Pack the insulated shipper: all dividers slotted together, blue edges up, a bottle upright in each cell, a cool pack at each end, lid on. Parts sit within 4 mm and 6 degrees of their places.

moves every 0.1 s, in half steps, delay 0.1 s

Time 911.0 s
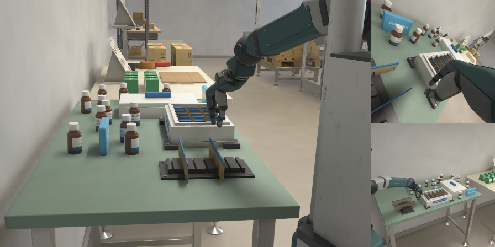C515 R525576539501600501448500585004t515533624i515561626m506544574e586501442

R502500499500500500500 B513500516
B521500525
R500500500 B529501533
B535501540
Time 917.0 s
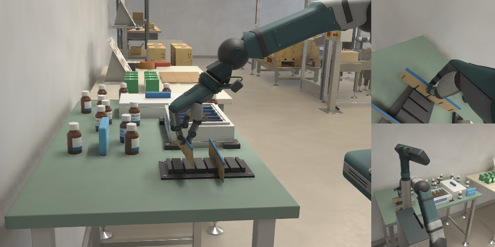C515 R504575499499600500401499487000t515540624i516553626m506544567e617499518

R536452541499506510500m500500497
R532478539501504509500
R520494523501502504500
Rm500501499
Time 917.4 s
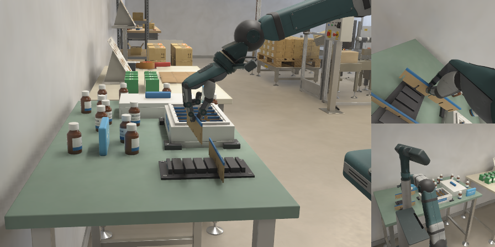C515 R511564507492600500401492491000t515540624i516553626m506544564e629492521

hold
R498500501500500500500
hold
hold
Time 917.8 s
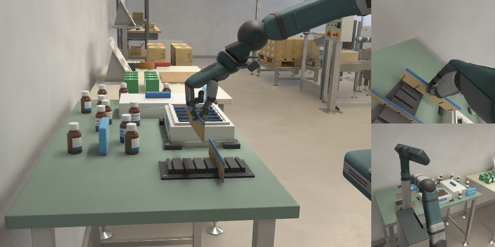C515 R511564508491600500401491492000t515540624i516553626m506545563e630492521

B507500499
B518500498
R501500504 B531500494
B542499490
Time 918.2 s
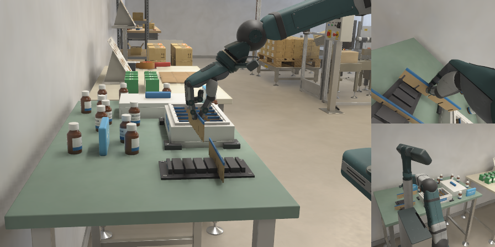C515 R511564512491600500401491491000t515540624i516553626m506545563e629492524

B552499489
B559499491
B563499491
B564499491
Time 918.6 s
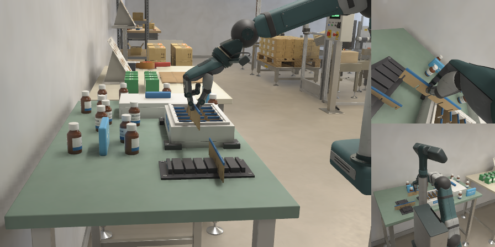C515 R510564539491600500401491494000t515540624i516553626m506545563e628492546

B562499492
B558499493
B551499494
B542499496
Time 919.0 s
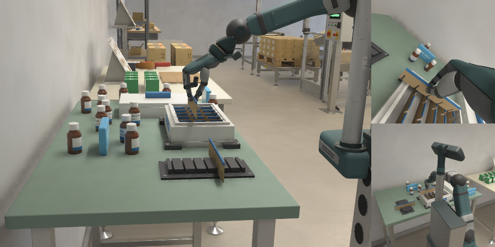C515 R509564569491600500400491496000t515540624i516553626m506545563e627492574

B531499497
B518499499
Rt502508497
hold
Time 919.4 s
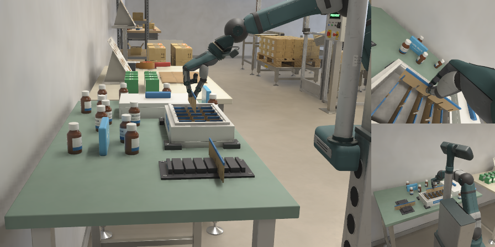C515 R508564583491600500400491497000t515540624i516553626m506545563e627492588

hold
hold
B500500500
hold
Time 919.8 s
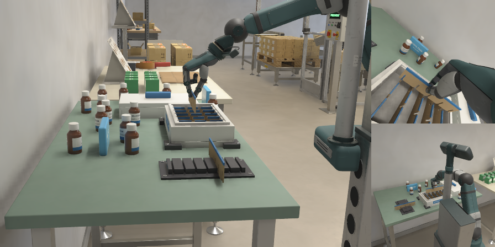C515 R508564582491600500400491497000t515540624i516553626m506545563e627492588

hold
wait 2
R494514499503496501500
R488530500505494504500
R491532501
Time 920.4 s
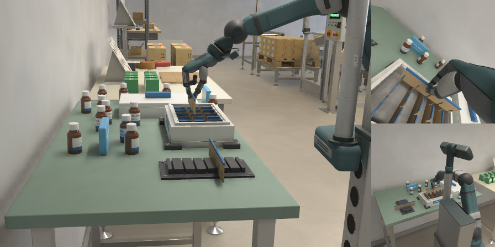C515 R508566582491600501401491495000t515540624i516553626m506545563e626492588

R498528501
R500524500
R500522500
R500514500
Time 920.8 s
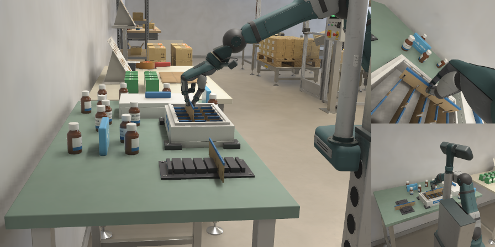C515 R507573582490599502401490494000t515540624i516553626m506545563e624494588

hold
hold
hold
R501508502
R501518502
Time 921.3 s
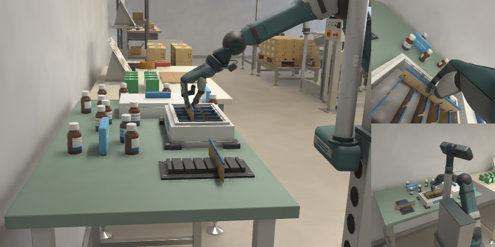C515 R507573582490599502401490494000t515540624i516553626m506545563e624494588

R500522500
R500522500
R501526502
R501530502
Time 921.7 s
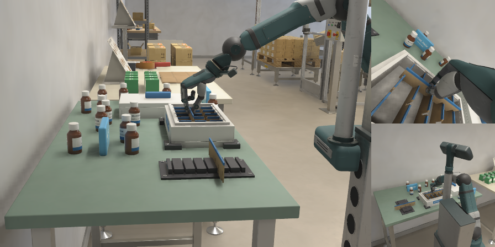C515 R507579582490599502401490494000t515540624i516553626m506545563e622495588

R500522500
R500512500t501506498i501494498
Rt500502499i500498499
R500502500t500499500i500501500
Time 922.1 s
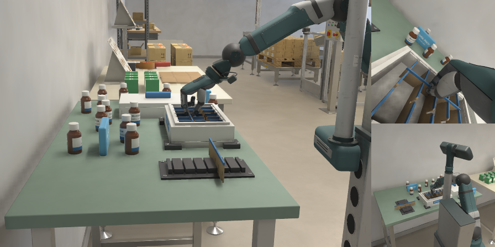C515 R507583582490599502401490494000t515539624i516553626m506545563e620495588

Rt500497500i500503500
Rt500495500i499505500
Rt500494500i499507500m500498503
Rt500497500i499505500m500499507
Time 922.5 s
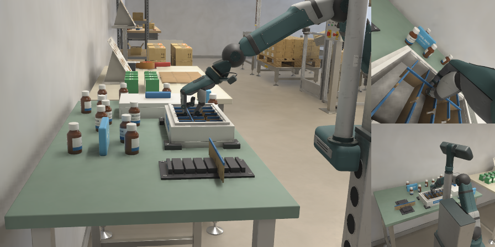C515 R507583582490599502401490494000t515536624i516557626m506545563e620496588

Ri500502500m500499505
Rm500500503
Rm500500502
Rm500500502
Rm500500502
Rm500500502
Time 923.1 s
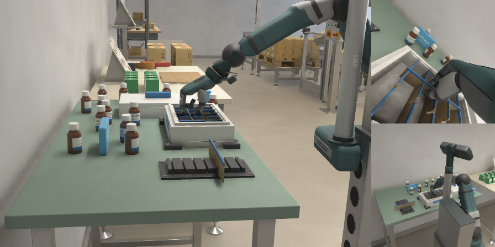C515 R507583582490599502401490494003t515533624i516560626m507543571e620496588

R500496500m500500502
R500474500m500500502
R501454494499500498500m500500502
R506454465491504497500
R510466431481510496500
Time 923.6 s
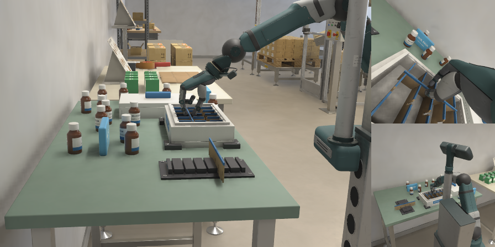C515 R507578582490599502401490495003t515534624i516560626m507543573e622495588

R512480413475514495500
R513492407474514493500
R511502404474514493500
R511508407476512492500
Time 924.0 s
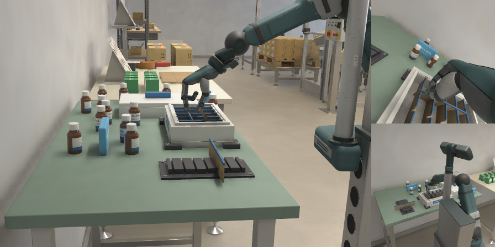C515 R509573562494599484400494506003t515534624i516560626m507543574e624494583

R510514424481510493500
R508518447486508497500
R505512471492504498500
hold
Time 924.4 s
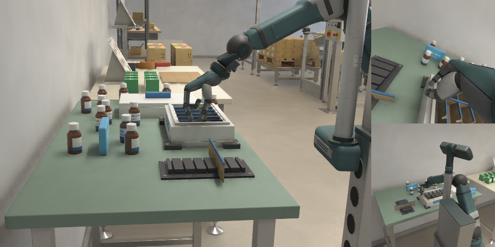C515 R511576549496596473401499513003t515534624i516560626m507543574e623495580

hold
hold
B501500505
B503500518
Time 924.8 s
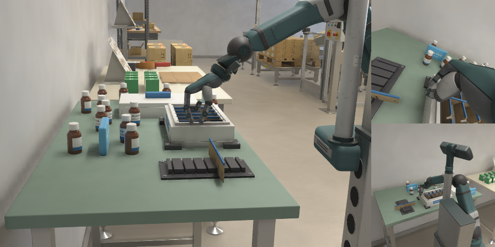C515 R511576547496596472401500514003t515534624i516560626m507543574e623495580

B505500536
R502500499 B508500552
R501500497 B509501561
B509501562
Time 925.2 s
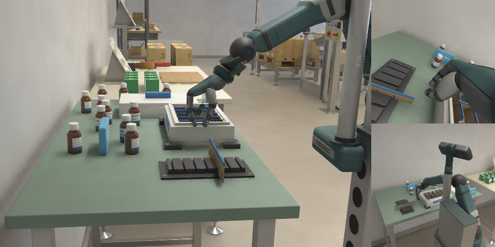C515 R514576535499596471400500504003t515534624i516560626m507543574e622495578

B508500554
B507500541
B504500523
R501500502
